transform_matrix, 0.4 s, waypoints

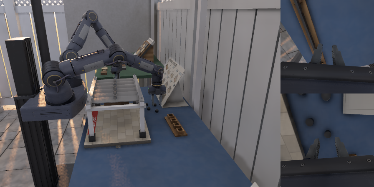R 632 -1 844, 0 0 -100, 100 1 0, 38. L 378 394 892, 0 0 -100, -40 -91 0, 24. Base. Camera 401 -1339 1428, 9 93 -35, 99 -10 -2
right matrix: -0.008 1.000 -0.003 0.632 1.000 0.008 0.000 -0.001 0.000 -0.003 -1.000 0.844; gripper: 0.038
left matrix: 0.915 -0.404 -0.001 0.378 -0.404 -0.915 -0.004 0.394 0.001 0.004 -1.000 0.892; gripper: 0.024
base: 0.000 0.000 0.000

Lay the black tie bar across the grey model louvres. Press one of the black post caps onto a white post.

right matrix: -0.008 1.000 -0.001 0.633 1.000 0.008 0.002 -0.001 0.002 -0.001 -1.000 0.842
left matrix: 0.995 -0.098 -0.001 0.386 -0.098 -0.995 -0.003 0.451 -0.001 0.003 -1.000 0.854
